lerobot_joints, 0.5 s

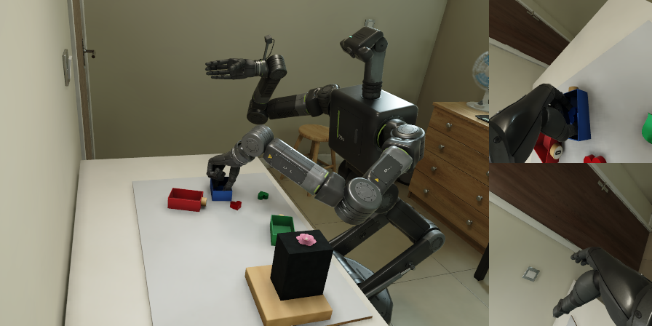R joints 65 43 -16 136 21 -96 136, 523 -255 1168, 87 49 -1, 48 -86 -14, 96, tips 15 -12 123, 21 106 124, 4 106 125, -13 107 122, -28 104 102. L joints 82 32 -58 85 78 -72 -34, 614 106 887, 26 8 -96, -28 96 0, 16, tips 15 -25 124, 15 -68 125, 6 -44 68, -10 -41 61, -22 -40 55. Torso joints 182. Base. Camera 954 1085 1484, -35 -83 -44, -93 34 10
{"right_j1.pos": 65.4, "right_j2.pos": 43.2, "right_j3.pos": -16.1, "right_j4.pos": 136.4, "right_j5.pos": 20.7, "right_j6.pos": -96.3, "right_j7.pos": 135.9, "right_grip.pos": 100, "right_thumb_x.pos": 14.9, "right_thumb_y.pos": -12.0, "right_thumb_z.pos": 123.1, "right_index_x.pos": 21.1, "right_index_y.pos": 105.6, "right_index_z.pos": 124.2, "right_middle_x.pos": 3.9, "right_middle_y.pos": 106.3, "right_middle_z.pos": 125.3, "right_ring_x.pos": -12.6, "right_ring_y.pos": 106.7, "right_ring_z.pos": 121.6, "right_little_x.pos": -28.2, "right_little_y.pos": 104.4, "right_little_z.pos": 102.2, "left_j1.pos": 82.2, "left_j2.pos": 32.5, "left_j3.pos": -57.6, "left_j4.pos": 85.1, "left_j5.pos": 78.4, "left_j6.pos": -71.7, "left_j7.pos": -33.5, "left_grip.pos": 17, "left_thumb_x.pos": 14.9, "left_thumb_y.pos": -24.7, "left_thumb_z.pos": 124.2, "left_index_x.pos": 14.8, "left_index_y.pos": -68.1, "left_index_z.pos": 125.5, "left_middle_x.pos": 6.3, "left_middle_y.pos": -43.6, "left_middle_z.pos": 68.4, "left_ring_x.pos": -9.6, "left_ring_y.pos": -40.6, "left_ring_z.pos": 61.4, "left_little_x.pos": -21.5, "left_little_y.pos": -40.3, "left_little_z.pos": 55.1, "t1.pos": 182.3, "forward.pos": 0.0, "left.pos": 0.0, "turn_left.pos": 0.0}

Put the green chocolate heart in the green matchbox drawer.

{"right_j1.pos": 65.4, "right_j2.pos": 43.2, "right_j3.pos": -16.0, "right_j4.pos": 136.5, "right_j5.pos": 20.7, "right_j6.pos": -96.3, "right_j7.pos": 135.9, "right_grip.pos": 100, "right_thumb_x.pos": 14.9, "right_thumb_y.pos": -12.0, "right_thumb_z.pos": 123.1, "right_index_x.pos": 21.1, "right_index_y.pos": 105.6, "right_index_z.pos": 124.3, "right_middle_x.pos": 3.9, "right_middle_y.pos": 106.3, "right_middle_z.pos": 125.3, "right_ring_x.pos": -12.6, "right_ring_y.pos": 106.7, "right_ring_z.pos": 121.6, "right_little_x.pos": -28.2, "right_little_y.pos": 104.3, "right_little_z.pos": 102.2, "left_j1.pos": 84.0, "left_j2.pos": 32.8, "left_j3.pos": -56.1, "left_j4.pos": 85.7, "left_j5.pos": 79.7, "left_j6.pos": -73.3, "left_j7.pos": -32.6, "left_grip.pos": 22, "left_thumb_x.pos": 15.1, "left_thumb_y.pos": -21.3, "left_thumb_z.pos": 124.2, "left_index_x.pos": 15.2, "left_index_y.pos": -72.3, "left_index_z.pos": 125.5, "left_middle_x.pos": 6.3, "left_middle_y.pos": -43.1, "left_middle_z.pos": 70.9, "left_ring_x.pos": -9.6, "left_ring_y.pos": -40.5, "left_ring_z.pos": 62.9, "left_little_x.pos": -21.5, "left_little_y.pos": -40.3, "left_little_z.pos": 56.6, "t1.pos": 182.3, "forward.pos": 0.0, "left.pos": 0.0, "turn_left.pos": 0.0}
